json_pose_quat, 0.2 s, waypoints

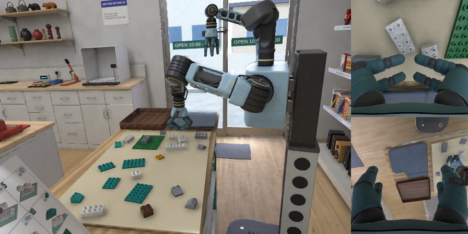R 359 -311 426, 0 0 -100, 0 100 0, 112, tips 19 -66 131, 19 66 131, -19 66 131, -19 -66 131. L 454 -14 57, 1 -1 -100, 99 15 1, 14, tips 19 15 109, 19 -15 108, -19 -14 108, -19 15 108. Base. Camera 0 1060 518, 39 -87 -31, -92 -39 -6
{"right": {"position": [0.359, -0.311, 0.426], "rotation": [0.001, 0.000, -1.000, -0.001], "gripper": 0.112, "thumb": [0.019, -0.066, 0.131], "index": [0.019, 0.066, 0.131], "middle": [-0.019, 0.066, 0.131], "ring": [-0.019, -0.066, 0.131]}, "left": {"position": [0.454, -0.014, 0.057], "rotation": [0.006, 0.651, 0.759, 0.001], "gripper": 0.014, "thumb": [0.019, 0.015, 0.109], "index": [0.019, -0.015, 0.108], "middle": [-0.019, -0.014, 0.108], "ring": [-0.019, 0.015, 0.108]}, "base": [0.000, 0.000, 0.000]}

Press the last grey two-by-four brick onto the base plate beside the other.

{"left": {"position": [0.390, -0.051, 0.054], "rotation": [0.000, 0.645, 0.764, 0.000], "gripper": 0.016, "thumb": [0.019, 0.016, 0.110], "index": [0.019, -0.016, 0.109], "middle": [-0.019, -0.016, 0.109], "ring": [-0.019, 0.016, 0.109]}, "base": [0.001, -0.001, -0.001]}
